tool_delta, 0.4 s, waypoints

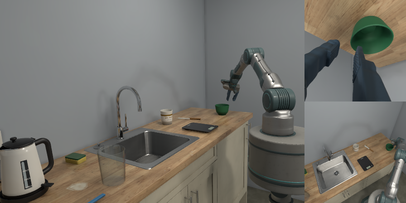R 639 373 2061, -7 87 49, -98 -16 13, 34. Camera 1426, -1 17 98, 100 5 0

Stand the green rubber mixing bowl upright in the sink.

R507501509500500500500
